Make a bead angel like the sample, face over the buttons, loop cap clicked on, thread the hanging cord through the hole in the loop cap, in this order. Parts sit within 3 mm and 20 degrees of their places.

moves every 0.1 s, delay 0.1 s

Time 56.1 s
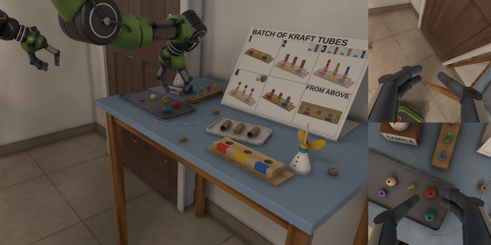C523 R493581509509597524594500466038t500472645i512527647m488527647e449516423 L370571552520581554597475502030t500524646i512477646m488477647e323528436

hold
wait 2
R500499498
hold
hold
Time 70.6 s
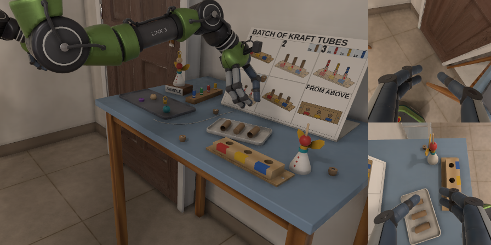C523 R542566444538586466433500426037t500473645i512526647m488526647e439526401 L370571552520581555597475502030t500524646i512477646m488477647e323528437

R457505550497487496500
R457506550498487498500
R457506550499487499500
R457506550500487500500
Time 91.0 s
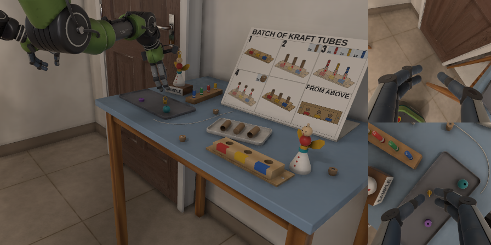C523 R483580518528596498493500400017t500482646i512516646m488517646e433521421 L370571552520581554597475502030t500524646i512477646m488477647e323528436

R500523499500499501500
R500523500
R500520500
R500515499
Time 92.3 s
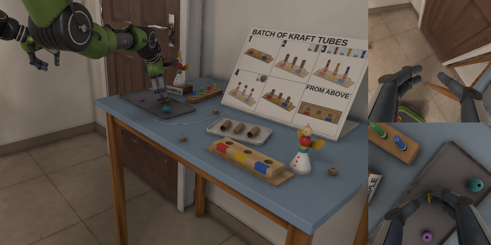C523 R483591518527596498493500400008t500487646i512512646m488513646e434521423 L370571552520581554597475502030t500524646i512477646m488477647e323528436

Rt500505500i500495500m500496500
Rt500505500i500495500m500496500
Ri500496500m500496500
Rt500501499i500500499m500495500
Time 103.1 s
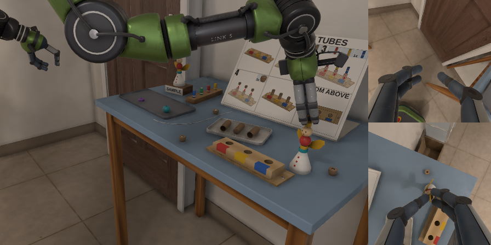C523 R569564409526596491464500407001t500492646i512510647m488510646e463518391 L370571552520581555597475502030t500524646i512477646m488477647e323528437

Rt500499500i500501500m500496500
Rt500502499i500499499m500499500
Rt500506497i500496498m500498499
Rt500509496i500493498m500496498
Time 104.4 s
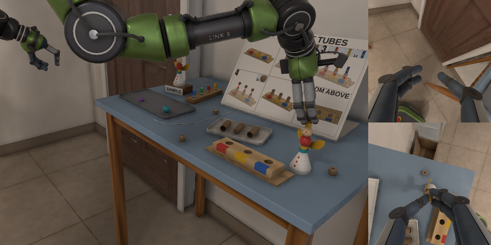C523 R569564409523596486448500415000t500494645i512508646m488508646e462518392 L370571552520581555597475502030t500524646i512477646m488477647e323528437

R500498501500522499500
R500498500499523499500
R500499500499523499500
R500498501500522500500
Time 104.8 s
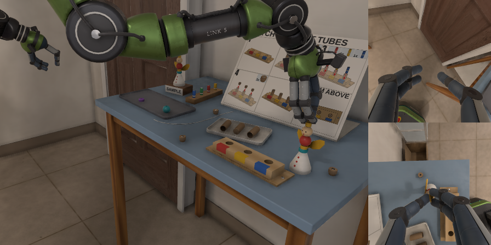C523 R570564410519596480426500433000t500494645i512508646m488508646e461519395 L370571552520581555597475502030t500524646i512477646m488477647e323528437

R500499500500521500500
R500499500500514500500
hold
hold
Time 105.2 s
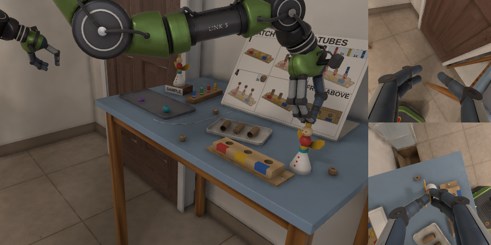C523 R570564410514596476413500451000t500494645i512508646m488508646e463518397 L370571552520581555597475502030t500524646i512477646m488477647e323528437

hold
R499500499
R499502499500501500500
R498504499
R498505500t500505498i500495498m500494497
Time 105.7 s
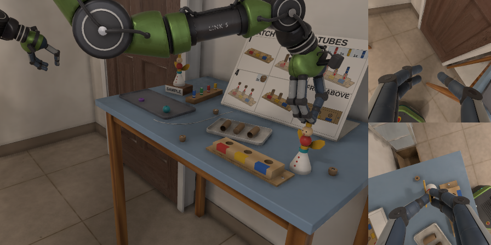C523 R570564410513596476413500452000t500494645i512508646m488508647e463518397 L370571552520581555597475502030t500524646i512477646m488477647e323528437

Rt500506498i500494498
Rm500493497
Rt500507497i500493497
hold
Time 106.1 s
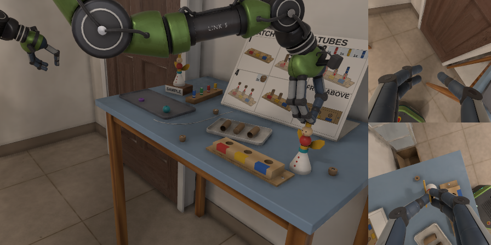C523 R570564410514596476412500452000t500494645i512508646m488508646e463517397 L370571552520581555597475502030t500524646i512477646m488477647e323528437

Rm500492496
hold
hold
R499506499
R498508499
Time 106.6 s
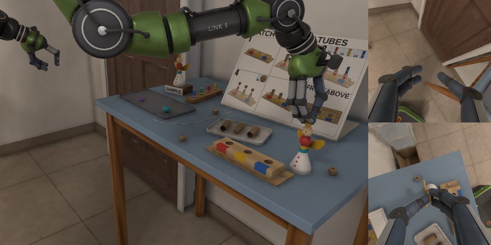C523 R570564410514596476412500452000t500494645i512507646m488509646e463518397 L370571552520581554597475502030t500524646i512477646m488477647e323528437

hold
hold
hold
hold
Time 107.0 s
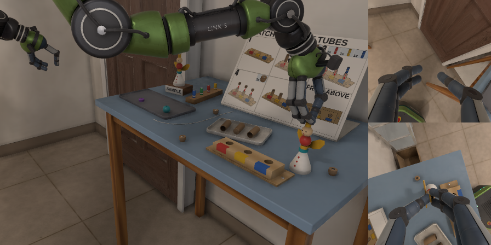C523 R570565410514596476412501452000t500495644i512508646m488509646e463517397 L370571552520581554597475502030t500524646i512477646m488477647e323528437

hold
R499503499t500505498
R498499499
R499495499
R499491499
R499488499t500505499i500494498m500493498
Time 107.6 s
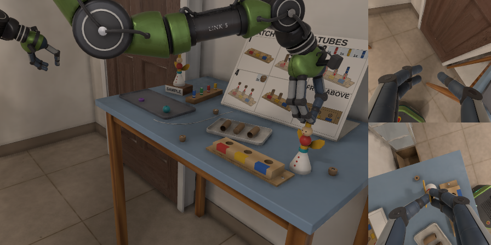C523 R570564410513596476412500452000t500494645i512507646m488508646e463518397 L370571552520581554597475502030t500524646i512477646m488477647e323528437

R498487499t500504499i500495498m500495498
R498490499
hold
hold
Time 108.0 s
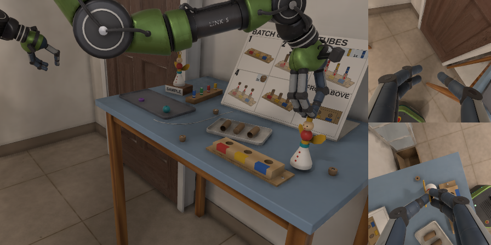C523 R570561410513596476412500452000t500493646i512507646m488508646e463517397 L370570552520581555597475502030t500524646i512477646m488477647e323528436

hold
hold
R499488500
R498476500500499500500
R495462503500494500500
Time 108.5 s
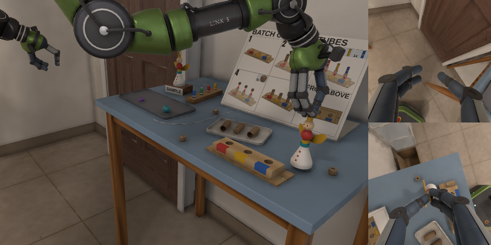C523 R570559410513596476412500452000t500493646i512507646m488508646e464517397 L370571552520581555597475502030t500524646i512477646m488477647e323528437

R489456506500488500500
R480457513500483500500
R471464519500481500500t500506498m500495498
R464475526500481500500t500507497i500494497
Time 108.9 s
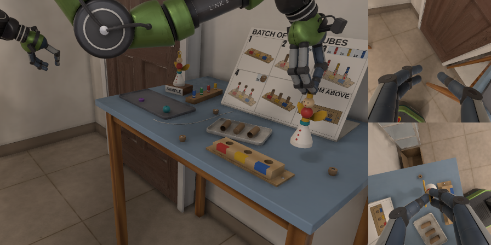C523 R567546412516596477419500442000t500493646i512507646m488508646e463518397 L370570552520581555597475502030t500524646i512477646m488477647e323528437

R459486530500481500500i500493497m500494497
R457493532500481501500t500507497
R456498532500480501500
R456499532500480501500
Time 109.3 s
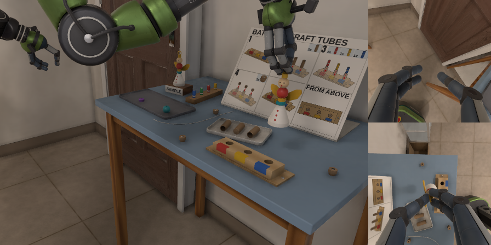C523 R552539423522596482437500422000t500494646i512507646m488508646e452522398 L370571552520581555597475502030t500524646i512477646m488477647e323528437

R455500532500481500500
R456500531500481500500
R456500531500481501500
R456500531501481501500
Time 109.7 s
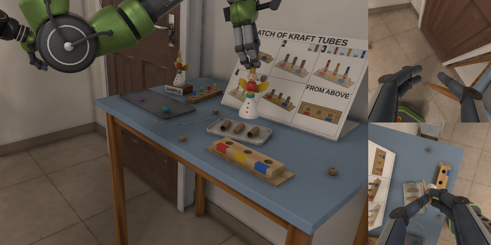C523 R538539433526596487455500411000t500494646i512507646m488508646e444525397 L370571552520581555597475502030t500524646i512477646m488477647e323528437

R456499531501481501500
R456500531501481501500
R457499531500480500500
R457499532500480500500
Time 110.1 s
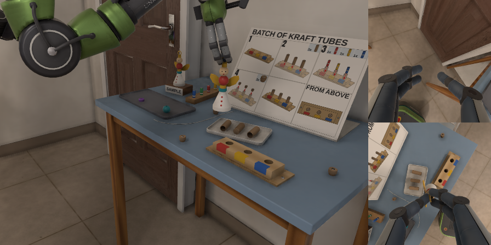C523 R523539445527596494477500403000t500494646i512507646m488508646e436527397 L370571552520581554597475502030t500524646i512477646m488477647e323528437

R457500532500481501500
R457500531501481501500
R457500531501481501500
R457499531501480500500
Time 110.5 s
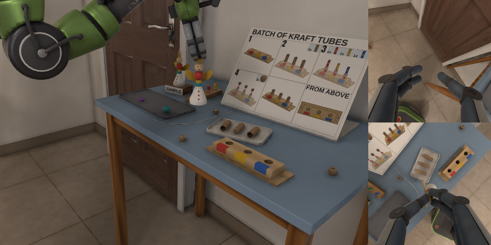C523 R508539457528596500501500400000t500494646i512507646m488508646e430528396 L370571552520581554597475502030t500524646i512477646m488477647e323528437

R457499531500481500500t500506497i500494497m500495498
R457499531500481500500t500507497m500494498
R457500531500481501500i500493497
R457500531501480501500i500494498
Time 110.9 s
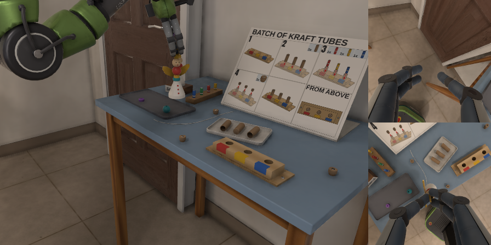C523 R492539468528596507525499403000t500494645i512507646m488508646e427528395 L370571552520581554597475502030t500524646i512477646m488477647e323528437

R457499531501480501500i500493497
R457499530501481501500
R457499531500481501500
R458500531500481501500
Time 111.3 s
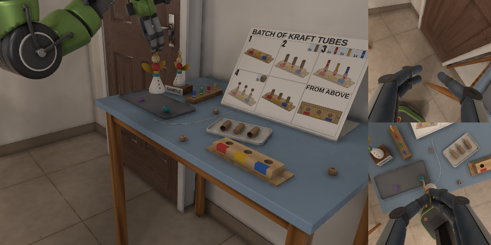C523 R477539480525596513548500412000t500494645i512507646m488508646e426528396 L370571552520581554597475502030t500524646i512477646m488477647e323528437

R458500531500480500500
R458503531501480500500
R459506529501481501500
R465513525501483501500
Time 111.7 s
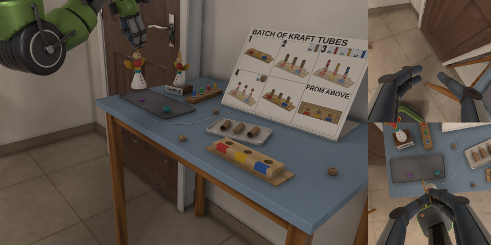C523 R461540491521596518567499426000t500494645i512507646m488508646e426528401 L370571552520581554597475502030t500524646i512477646m488477647e323528437

R472519520500485501500
R483522512500487501500
R491520506501490501500
R497513501
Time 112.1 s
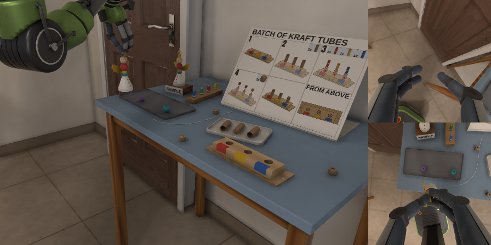C523 R451546499517596522581500441000t500494645i512507646m488508646e426527403 L370571552520581554597475502030t500524646i512477646m488477647e323528437

Rt500505498i500495498m500496498
R500501498500499500500
hold
hold
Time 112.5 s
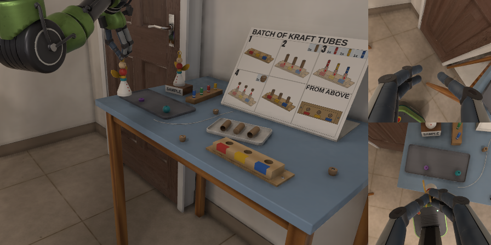C523 R450549500515596524584501445000t500494645i512507646m488508646e425527403 L370571552520581554597475502030t500524646i512477646m488477647e323528437

hold
B500499499
B502494491
B505484475
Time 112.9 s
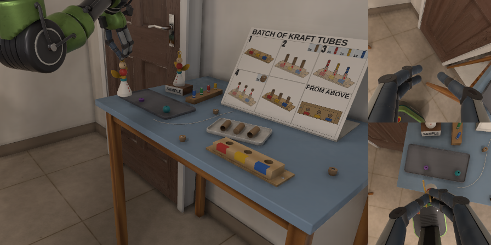C523 R451549499515596523583500444000t500494645i512507646m488508646e426527402 L371571552521581554597475501030t500524646i512477646m488477647e324528437

B509474457
B511465444
B513460436
B513459434
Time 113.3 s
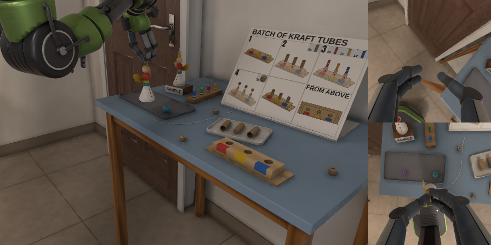C523 R480550480518596521574500432000t500494646i512507646m488508646e440527388 L409571545529581550596475486030t500524646i512477646m488477647e344528439

B512462438
B510467448
B507476462
B503488479
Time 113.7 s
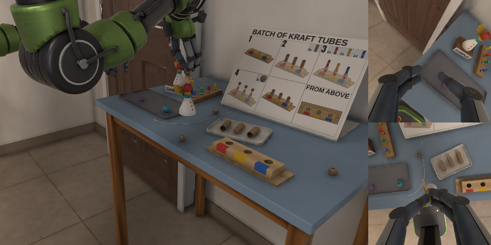C523 R504550458521596518563501422000t500494646i512507646m488508646e450527375 L444570532535581546593475472030t500524646i512477646m488477647e361528437

hold
hold
hold
hold
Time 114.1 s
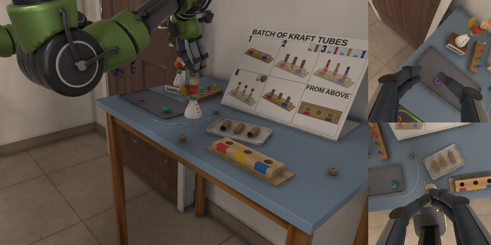C523 R506549455522596517561500421000t500494646i512507646m488508646e452527371 L447571531537581545592475470030t500524646i512477646m488477647e366528437

hold
hold
hold
hold
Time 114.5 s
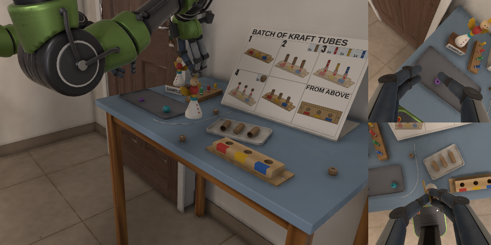C523 R507550455522596517561501421000t500494646i512507646m488508646e452527371 L448571530537581545592475470030t500524646i512477646m488477647e366528437

hold
hold
hold
R500500499
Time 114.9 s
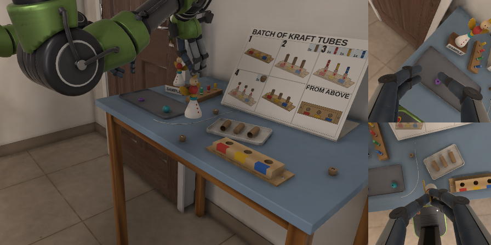C523 R506549455522596517561500421000t500494646i512507646m488508646e452527371 L447571531537581545592475470030t500524646i512477646m488477647e366528437

R501506499
R502513499
R502519499
R501522499501501500500
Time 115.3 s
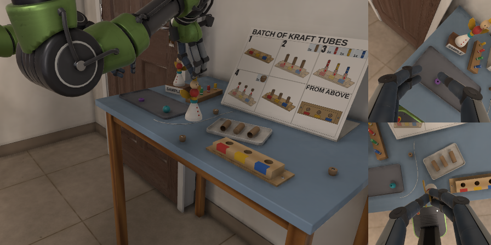C523 R507553455522596517561500421000t500494646i512507646m488508646e451527370 L448571530537581545592475470030t500524646i512477646m488477647e366528437

R500520498
R500516498
R500509499
hold
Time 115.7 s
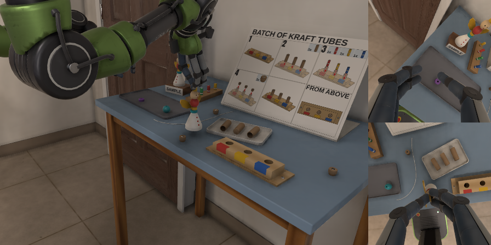C523 R507559455522596518561501421000t500494646i512507646m488508646e450528369 L448571530537581545592475470030t500524646i512477646m488477647e366528437

hold
hold
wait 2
R500500498
hold
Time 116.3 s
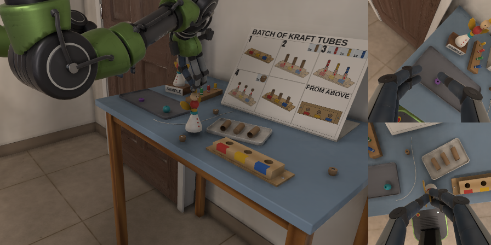C523 R507560455522596518561501421000t500494646i512507646m488508646e450528369 L448571530537581545592475470030t500524646i512477646m488477647e366528437

hold
hold
R500502499
R500505500
R499507500
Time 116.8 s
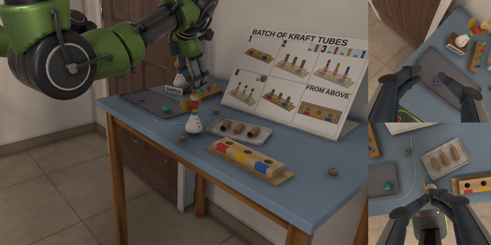C523 R507560455522596518561501421000t500494646i512507646m488508646e450528368 L448571530537581545592475470030t500524646i512477646m488477647e366528437

R499507500
R499507499
R500506499
R500504499
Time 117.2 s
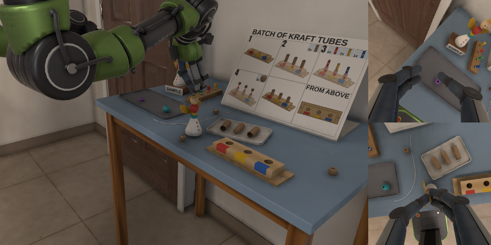C523 R507563455522596518561501421000t500494646i512507646m488508646e449528368 L448571530537581545592475470030t500524646i512477646m488477647e366528437

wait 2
Rt500502499i500497499m500498499
Rt500499500i500499500m500499500
Rt500498500i500502500m500502500
Rt500497500i500503500m500503500
Rt500496500i500504500m500504500
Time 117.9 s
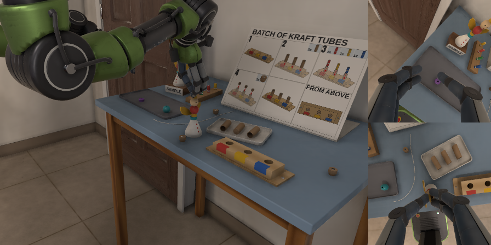C523 R507564455522596518561501421000t500492645i512508647m488509646e449528368 L448571530537581545592475470030t500524646i512477646m488477647e366528437

Rt500490500i500508500m500508500
Rt500484500i500511500m500511500
Rt500488500m500508500
Rt500494500
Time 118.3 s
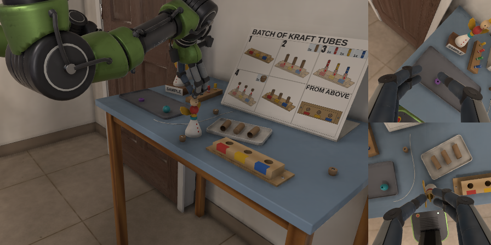C523 R507564455522596518561501421015t500483645i512515646m488516646e449528368 L448571530537581545592475470030t500524646i512477646m488477647e366528437

Rt500499500
Rt500501500
hold
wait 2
R499496498
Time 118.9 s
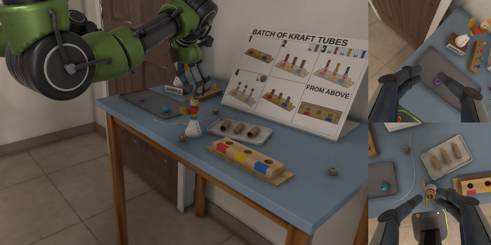C523 R507564455522596518561501421025t500478645i512521647m488520646e449528368 L448571530537581545592475470030t500524646i512477646m488477647e366528437

R497489496
R496482494
R495477493
R496480494
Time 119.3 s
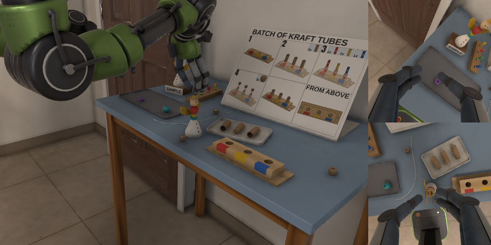C523 R506560454522596518561501421025t500478645i512521647m488520646e449528368 L448571530537581545592475470030t500524646i512477646m488477647e366528437

hold
R499495498
hold
hold
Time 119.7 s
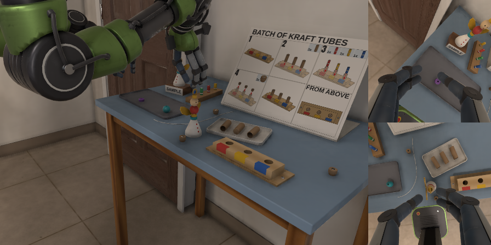C523 R505556453522596518561501421025t500478645i512521647m488520646e449528368 L447571530537581545592475470030t500524646i512477646m488477647e366528437

hold
R495496491t500505500i500495500m500496500 L504498490503502500500t500498500m500501500
R489494483 L508499481506504499500t500495499i500503500m500504499
R478497473t500502500i500499500m500499500 L514502467510508498500t500499500i500501500m500501500
R469503469500499500500t500503499i500497499m500498500 L518506459513511497500t500496499i500503499m500504499
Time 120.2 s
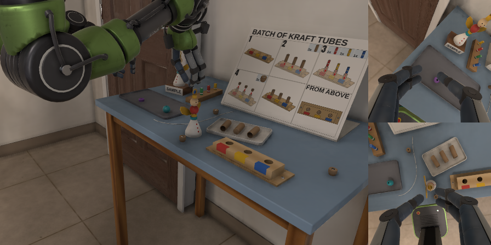C523 R503555452522596518561501421019t500481645i512518647m488518646e447528366 L448571528539580546591475468027t500522645i512478646m488478647e364528434

R468509479500494498500t500501500i500499500 L522511452516513497500t500499500i500502500m500502500
R474512493501488497500t500503499i500497499 L522513451517514497500t500498500
R483511504502483496500t500505498i500496499m500497499 L523515451517514497500t500495498i500503499m500503499
R489509506503480495500t500508497i500494498m500495498 L523515452517514497500t500499500i500500501m500501500
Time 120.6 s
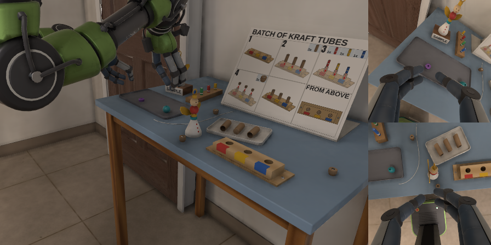C523 R491557448523595519566499425016t500483645i512516646m488516646e440529358 L450573511552568552583474451022t500520645i512480646m488481646e354525424

R492507506503479494500t500498501i500501501m500500501 L523514452517514497500t500502501i500500501m500500501
R492506505503478494500 L522514451517515497500m500499501
R493506504503478494500 L522513451518515497500
R493505505503478495500m500501500 L522514451518515497500
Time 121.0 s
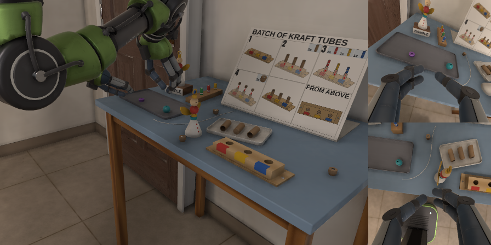C523 R488561451524593526582494443012t500485645i512514646m488515646e441529359 L453578492567552553571477433022t500520645i512481647m488481647e344522420

R493506506503478495500 L522517453518514496500
R493506507503478494500 L522521455517514496500
R494506506503478494500 L520528460517514497500
R495505506503478494500 L517534466517514497500
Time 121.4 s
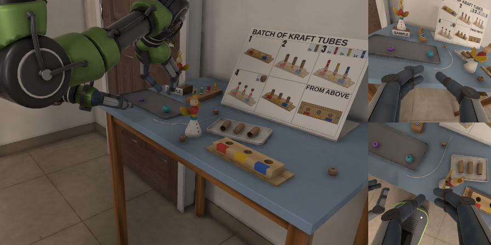C523 R487563454524591534594488468015t500483645i512515647m488516646e442529361 L456584473580535548556485418022t500520646i512481647m488481647e337521426

R495505506503478494500 L511537475515513498500
R494506506503478494500 L507536485513512498500
R494506506503478494500 L503531492510509498500
R494506506503478494500 L501525497508507499500
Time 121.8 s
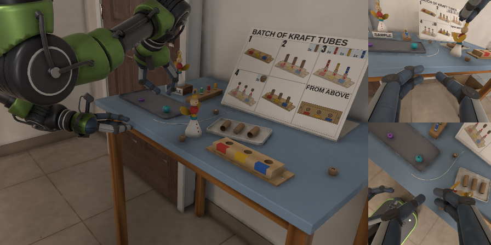C523 R486565458521589541598480494015t500483645i512515647m488516646e444528363 L457597462590520539541496409022t500520646i512481647m488481647e345525433

R494505506503478494500 L500515499
R494506506503478494500 L500506499502502500500
R494505506503478494500
R494505506503479494500
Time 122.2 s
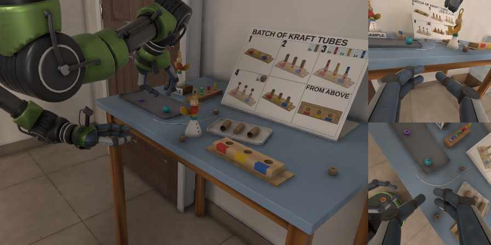C523 R484568461515586548593471524015t500483645i512515647m488516646e446528367 L458603461593514535535500406022t500520646i512481647m488481647e353527435

R494505506503479494500
R494506506502478494500
R494505507503478494500
R494505506503478494500
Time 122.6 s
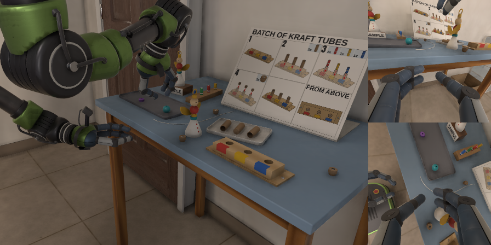C523 R483569464509585552582464544015t500483645i512515647m488516646e448528370 L457603461593514535535500406022t500520646i512481647m488481647e353527435

R495505506503478494500
R495505506503478494500
R494506506503478494500
R494506507503479494500
